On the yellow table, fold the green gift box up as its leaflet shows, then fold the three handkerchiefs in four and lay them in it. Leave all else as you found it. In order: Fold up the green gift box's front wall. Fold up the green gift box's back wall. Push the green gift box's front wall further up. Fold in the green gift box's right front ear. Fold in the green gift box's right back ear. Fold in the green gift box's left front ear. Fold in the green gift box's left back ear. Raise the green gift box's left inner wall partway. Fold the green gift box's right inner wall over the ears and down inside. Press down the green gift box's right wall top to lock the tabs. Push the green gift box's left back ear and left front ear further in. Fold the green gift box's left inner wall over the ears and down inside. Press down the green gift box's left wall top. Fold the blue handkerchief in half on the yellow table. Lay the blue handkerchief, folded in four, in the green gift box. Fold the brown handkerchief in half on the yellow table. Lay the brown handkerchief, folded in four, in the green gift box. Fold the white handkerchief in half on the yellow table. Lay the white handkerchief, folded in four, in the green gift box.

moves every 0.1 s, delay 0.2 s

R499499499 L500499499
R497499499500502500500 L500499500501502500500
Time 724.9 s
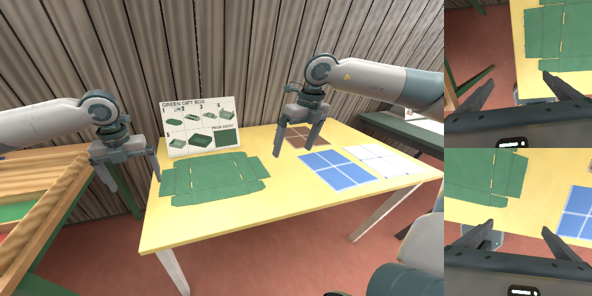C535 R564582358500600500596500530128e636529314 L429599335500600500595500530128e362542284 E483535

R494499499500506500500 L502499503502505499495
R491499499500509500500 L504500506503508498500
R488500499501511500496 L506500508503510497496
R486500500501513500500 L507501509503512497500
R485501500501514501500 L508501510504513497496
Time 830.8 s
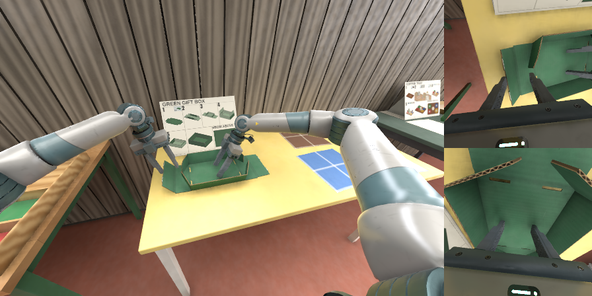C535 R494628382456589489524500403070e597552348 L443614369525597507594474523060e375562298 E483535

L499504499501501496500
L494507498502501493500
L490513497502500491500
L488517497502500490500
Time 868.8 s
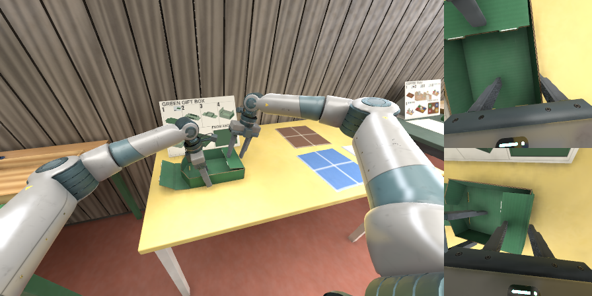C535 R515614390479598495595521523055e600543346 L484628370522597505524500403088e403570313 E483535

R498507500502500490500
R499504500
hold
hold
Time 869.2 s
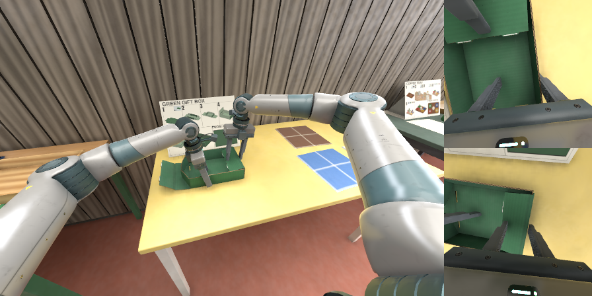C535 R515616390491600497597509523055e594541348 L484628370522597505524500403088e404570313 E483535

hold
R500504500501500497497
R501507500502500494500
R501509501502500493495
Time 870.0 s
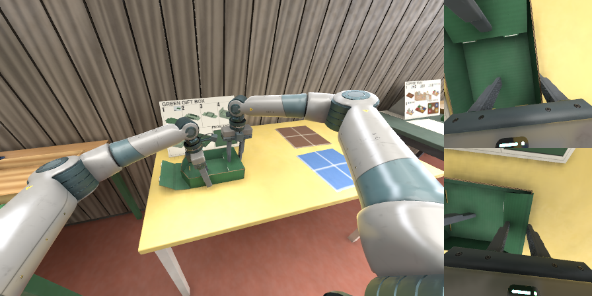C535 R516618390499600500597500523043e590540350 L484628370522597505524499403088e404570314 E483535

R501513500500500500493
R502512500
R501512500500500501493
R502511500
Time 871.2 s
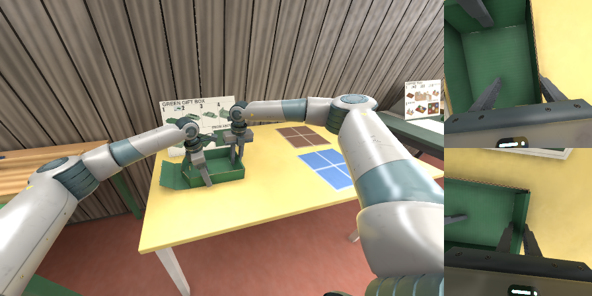C535 R518623391500600500597500523024e591543350 L484628370522597505524499403088e404570314 E483535

R501504500e497498501
R501502500500500499494
R502501500
R502501500500500500490
R503501500500500500490
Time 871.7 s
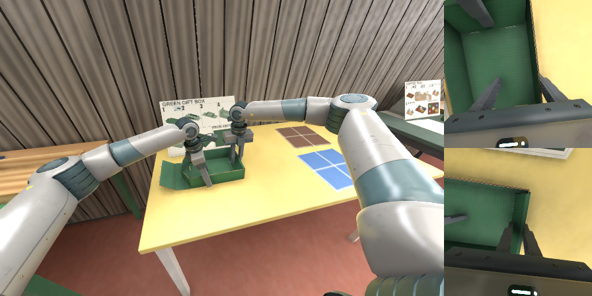C535 R518624391500600500597500523024e591542350 L484628370522597505524499403088e404570314 E483535

R503501500
R503501500
R504501500501500497490
hold
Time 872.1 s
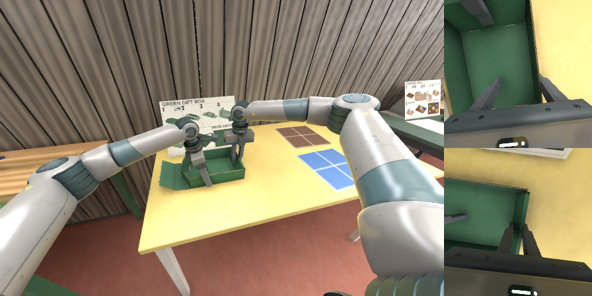C535 R519623391498600500597502523021e592542349 L484628370522597505524499403088e404570313 E483535

R505501500
hold
R504502501
hold
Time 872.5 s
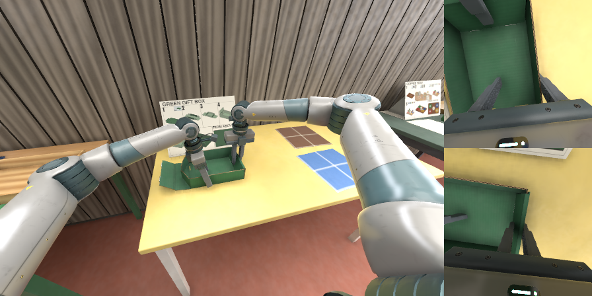C535 R519623391498600500597502523020e593542349 L484628370522597505524499403088e404570313 E483535

hold
hold
R505501501500500499500 L500510497
R505501501500500501500
R506501501499500503500
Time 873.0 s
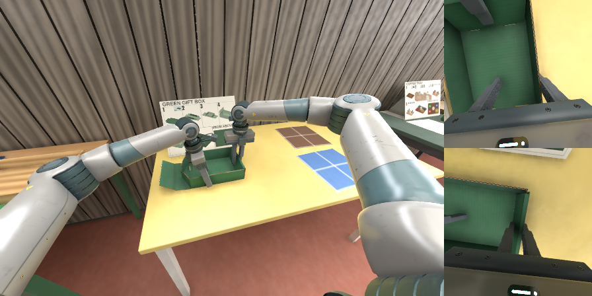C535 R519623391497600499597503523020e593542349 L484628370522597505524499403088e404570314 E483535

R505501501499500503491
R505501501499500504500
R505501501499500504500
hold
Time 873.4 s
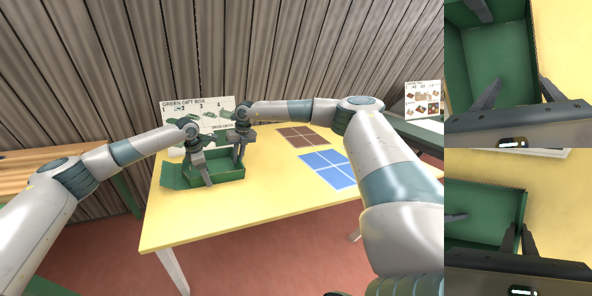C535 R520623391492600498597508524015e596544348 L484628370522597505524499403088e404570313 E483535

hold
R503501500500500500495
R503501500500500499495
hold
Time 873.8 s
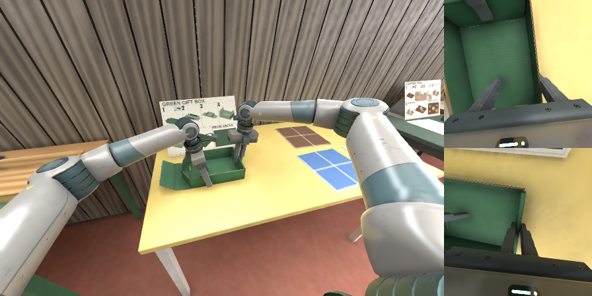C535 R520623391489599497597511524013e598544347 L484628370522597505524499403088e404570313 E483535

hold
R503501500500500501500
R503501500499500502500
R503501500499500503500
R503501500499500504500
R503501500499500504500
hold
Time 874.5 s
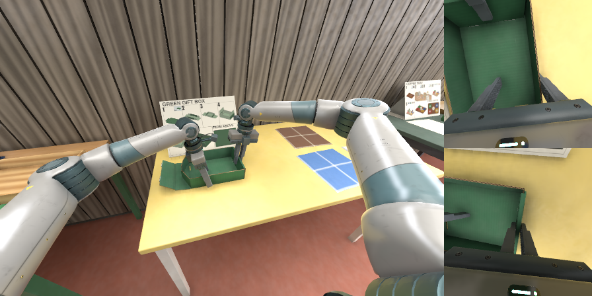C535 R520623391488599497596512524013e599545347 L484628370522597505524499403088e404570313 E483535

hold
hold
hold
R504501501500500500510
R506501501501500497505
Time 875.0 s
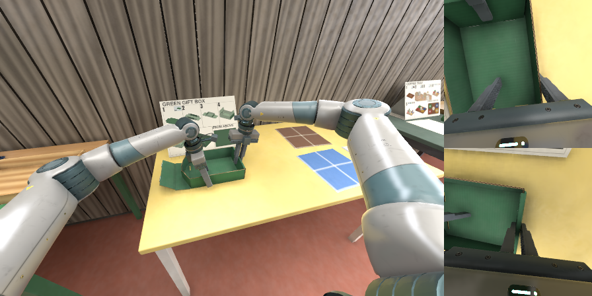C535 R520623391487599497596513523013e599545347 L484628370522597505524499403088e404570313 E483535

R504500501502500494500
R504500501502500492500
R504500501502500491500
R505500501502501491500
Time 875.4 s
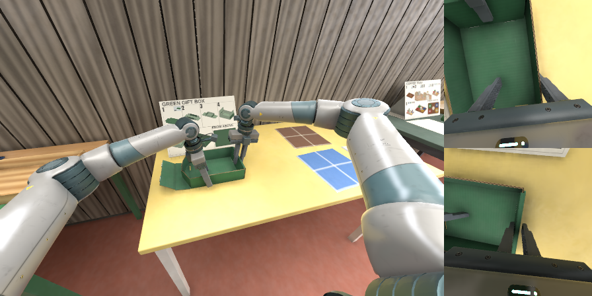C535 R520623391491600498597509524020e597544347 L484628370522597505524499403088e404570313 E483535

R505499501502501492500
R506499501
R507499501501500496500
R508498502
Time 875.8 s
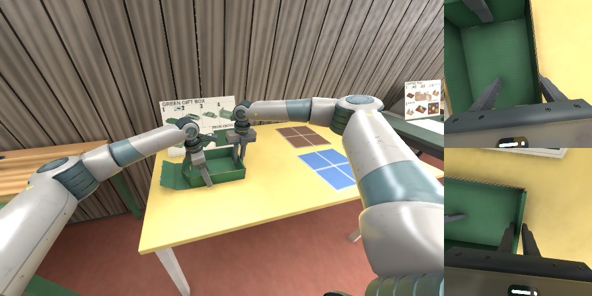C535 R521623391499600500597501523020e594542348 L485628370523597505524499403088e404571313 E483535

hold
R507498502
hold
hold
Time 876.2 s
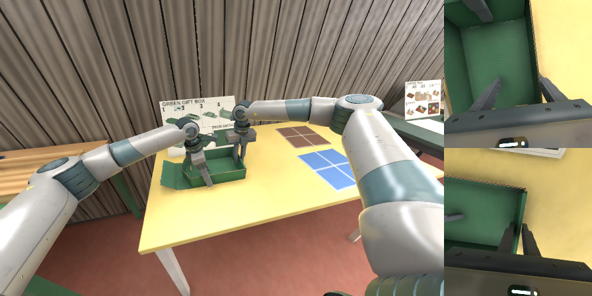C535 R521623391499600500597501524020e594542348 L485628370523597505524499403088e404571313 E483535

L497509496
L497509496
L497510496
hold
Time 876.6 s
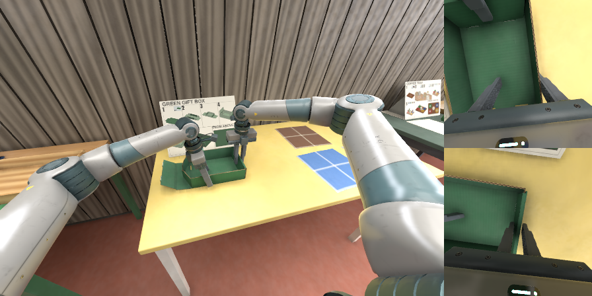C535 R522623391499600500597501524020e594542348 L485628370523597505523499403088e404571313 E483535

hold
R502500500
R499502500501500497500
R498505499501500496500
R497508499501500496503
R497511499
R496510500501500497496
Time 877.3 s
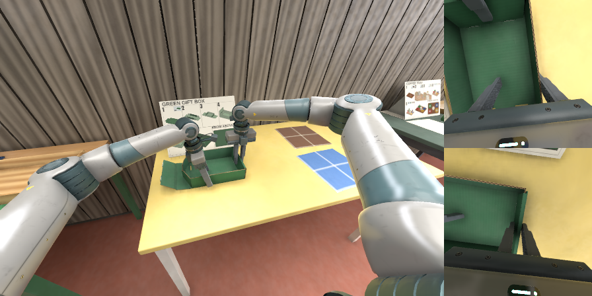C535 R521623391501600500597499523021e592542349 L484628370523597505523499403088e404571313 E483535

R497507499
R499506499500500499495
R500505499
R501505500499500500491
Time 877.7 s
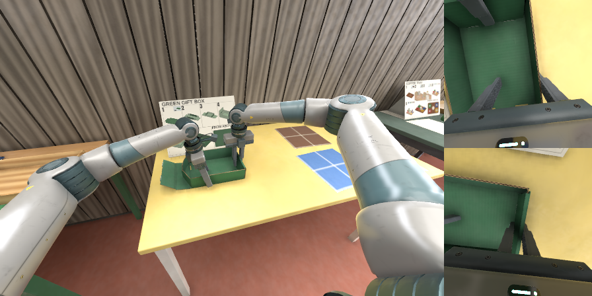C535 R520626391504600501597496523018e591543350 L484628370523597505523499403088e403571313 E483535

R501504500499500501500
R500504499500500500495
R500504499500500500500
R500504499499500501500
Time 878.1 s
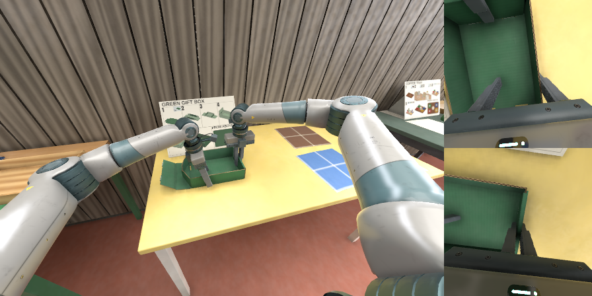C535 R521626391501600500597499523009e592544349 L484628370523597505524499403088e403571313 E483535

R499504499499500502500
R499504499499500502500
hold
hold
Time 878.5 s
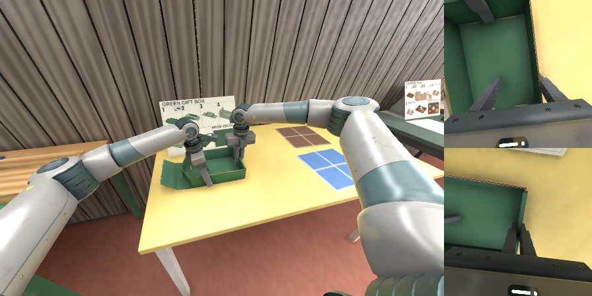C535 R521626391500600500597500523009e593544349 L484628370523597505523499403088e404571313 E483535

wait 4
R499505499
R499506499
hold
R499507499500500500500
R500508499
R500509499
hold
hold
hold
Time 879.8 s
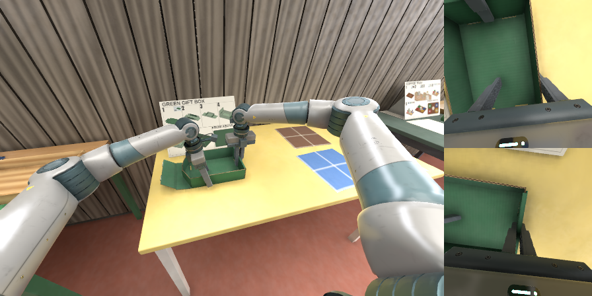C535 R521626392500600500597500523009e593544349 L484628370523597505524500403088e404571314 E483535

R499509499
hold
hold
hold
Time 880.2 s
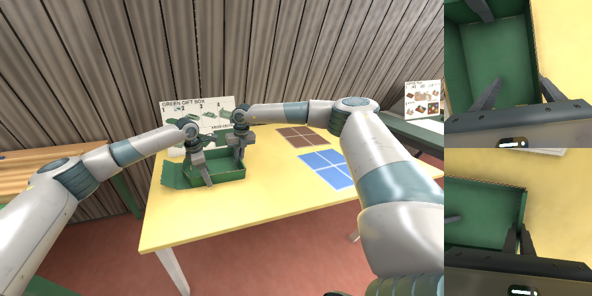C535 R521626392500600500597500523009e593544349 L484628370523597505523500403088e404571314 E483535

hold
hold
R500508499
hold
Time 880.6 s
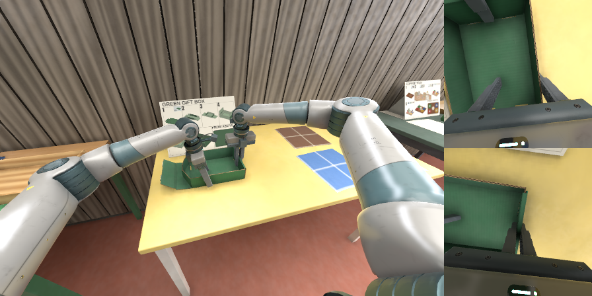C535 R521626392500600500597500523009e593544349 L484628370523597505523500403088e404571314 E483535

hold
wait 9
R500507499500500500504
hold
hold
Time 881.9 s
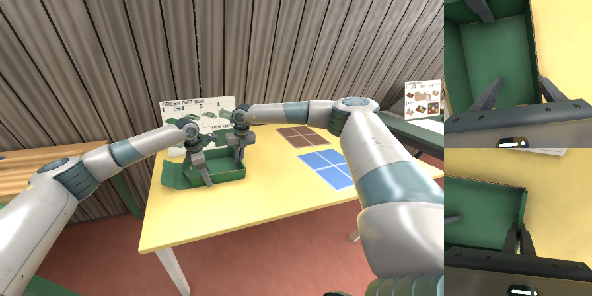C535 R521626392500600500597500523010e593545349 L484628370523597505523500403088e404571314 E483535

R499498500
hold
R499499500500500500497
hold
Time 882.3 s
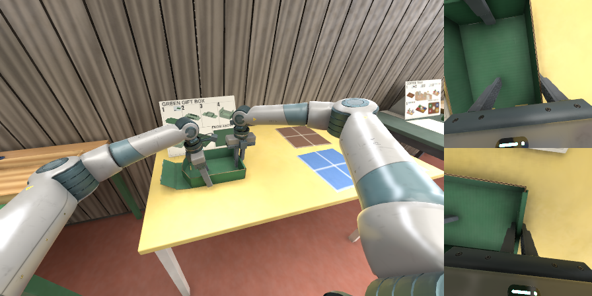C535 R521628391500600500597500523013e593545349 L484628370523597505523500403088e403571313 E483535

hold
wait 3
R500498500500500499508
R500496500e496495501
R499487500
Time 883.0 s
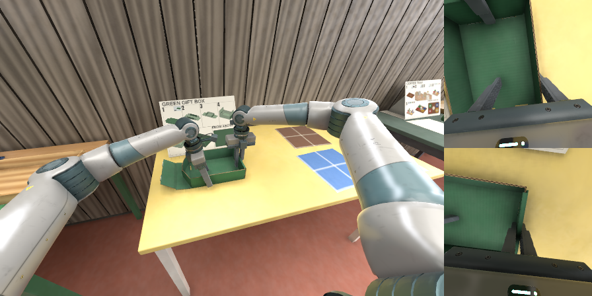C535 R521628391500600500597500523010e593545349 L484628370523597505523499403088e403571313 E483535

R499477499
R499467499
R500462499
R500464500
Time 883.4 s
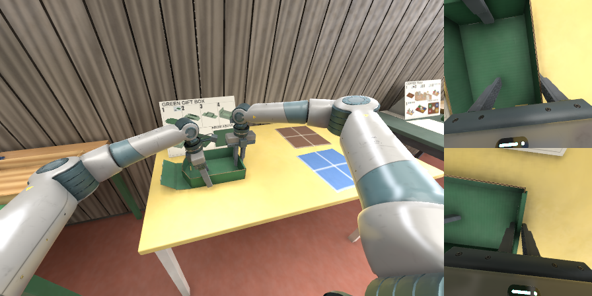C535 R521624391500600500597500523018e593542348 L484629370523597505523499403088e403571313 E483535

R502471500
R504481501
R506490501
R505497501
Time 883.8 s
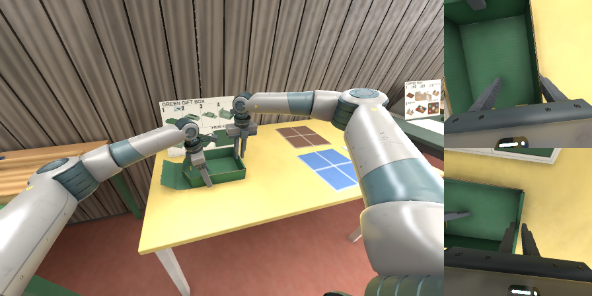C535 R522613391500600500597500523018e594537347 L484629370523597505523499403088e403571313 E483535

R504501501
hold
R500501500
hold
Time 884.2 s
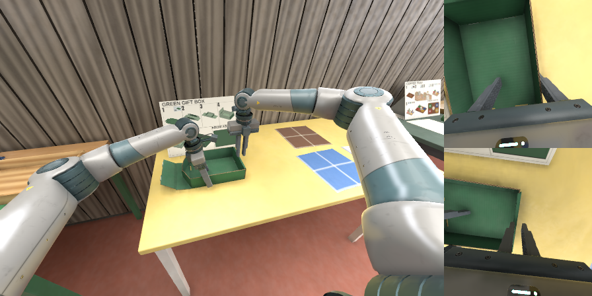C535 R523612392500600500597500523018e595537347 L484629370523597505523499403088e403571313 E483535

hold
R499501499
R498504499
R498507499
R498508499500499500500
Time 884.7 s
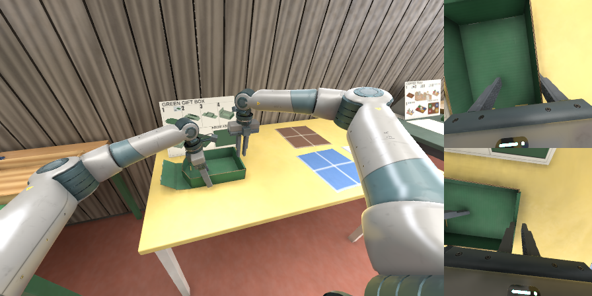C535 R523613392500600500597500523018e595538347 L484629370523597505523499403088e403571313 E483535

R498508499
R499507499
R499506499
R500505499
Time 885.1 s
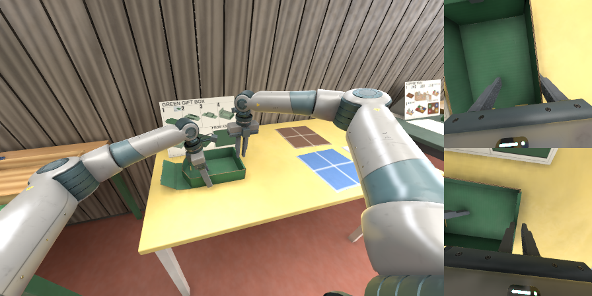C535 R523614392500600500597500524018e595538347 L484629370523597505523500403088e403571313 E483535

hold
hold
hold
hold
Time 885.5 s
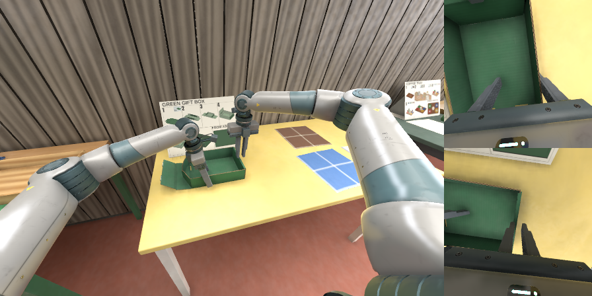C535 R523613392500600500597500524018e595538347 L484629370523597505523500403088e404571313 E483535

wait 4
R498497499
R496494498500501499500
R493492497
R489491496501501499503
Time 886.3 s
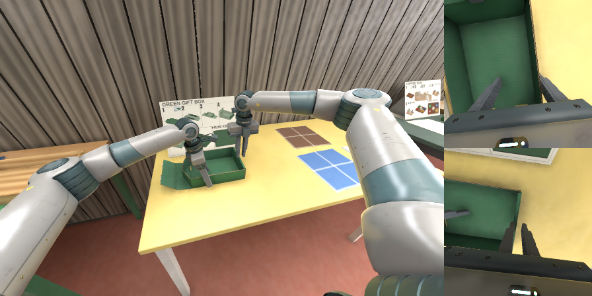C535 R523613391500600500597500524018e594538347 L484629370523597505523499403088e403571313 E483535

R484493496
R479496495500500500507
R476499494
R477502494500500500509
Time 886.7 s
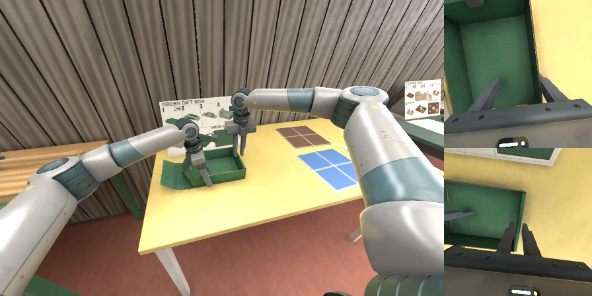C535 R518611390501600501597499523027e591537348 L484629370523597505523499403088e403571313 E483535

R480510495
R483517496500500500507
R487523496
R490524497500500500505
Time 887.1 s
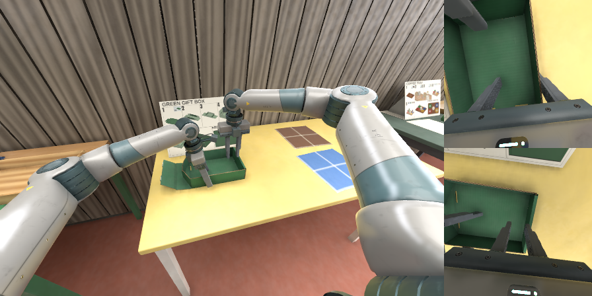C535 R512613389501600500597499523043e587538350 L484629370523597505523499403088e404571313 E483535

R493524498
R496524499500500500503e495510503
R498522499
R498520499
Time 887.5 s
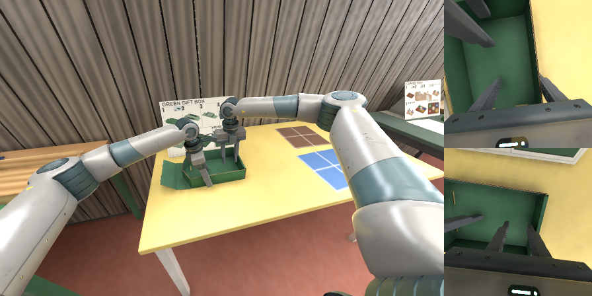C535 R509621388501600500597499523051e584542351 L484629370523597505523499403088e404571313 E483535

R499518499
R499516500
R499511500
hold
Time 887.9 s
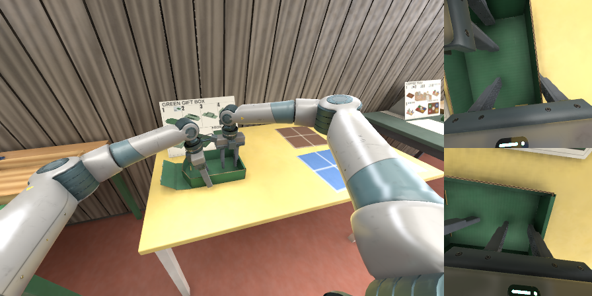C535 R509628388501600500597499523051e584544352 L484629370523597505523499403088e404571313 E483535

hold
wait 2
R500501500
R500504500
R499507500
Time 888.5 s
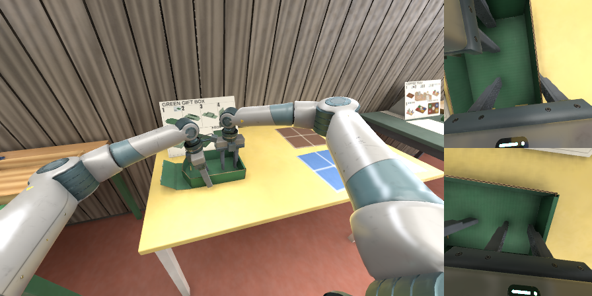C535 R509629388501600500597499523051e584545352 L484629370523597505523499403088e404571313 E483535

R499509499
R500510499
hold
hold
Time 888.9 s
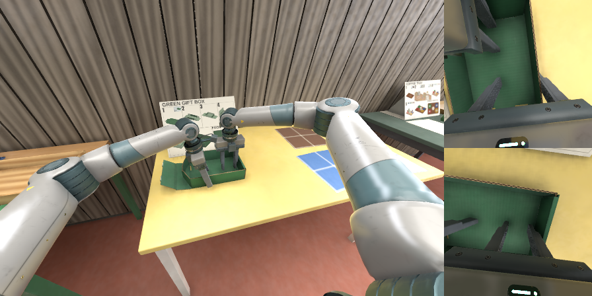C535 R509630388500600500597500523050e584546352 L484629370523597505524499403088e404571314 E483535

R500510499
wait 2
L498502497
L497494496
L497484496496500500500
L496475497
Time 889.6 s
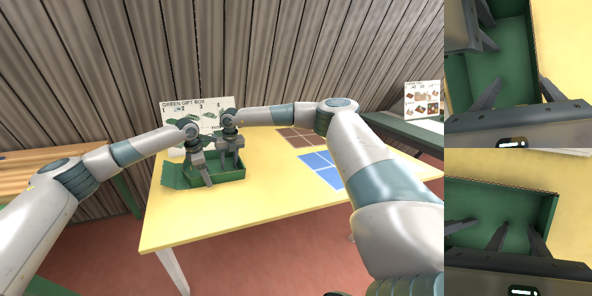C535 R509629388500600500597500523050e584546352 L484629370523597504523499403088e404571314 E483535

L496465498498500500503
R500509499 L495463498
L491463498
L485466498500500501496
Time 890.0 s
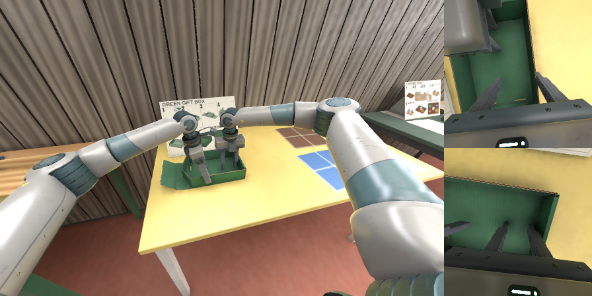C535 R509629388500600500597500523050e584546352 L483619369522597501524496403088e404566314 E483535

L477475499
L469484502500500500490
L461492506e479496491
L456496508500500500495e476496489
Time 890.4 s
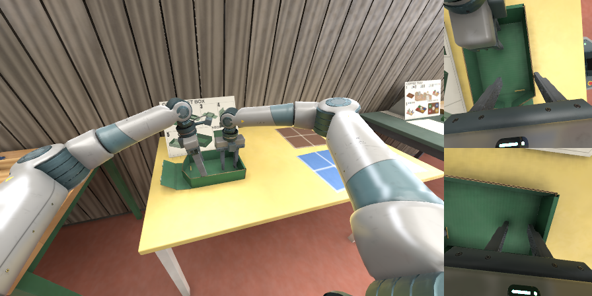C535 R509629388500600500597500523050e584546352 L477610369522598502524496403079e400561313 E483535

L454498509500500500500
R500510499 L454501508500500500496
L456504508
L459508507
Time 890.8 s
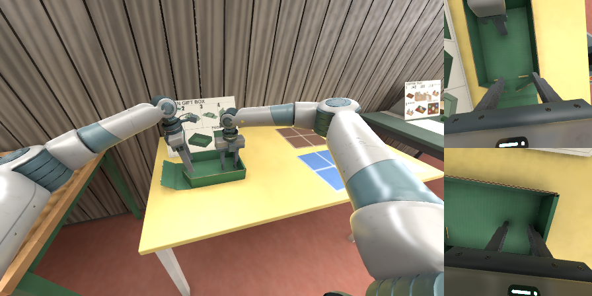C535 R509629388500600500597500523050e584546352 L463610372522598501523496403070e392560309 E483535

L470513504
L481517502
L491522500
L495524500
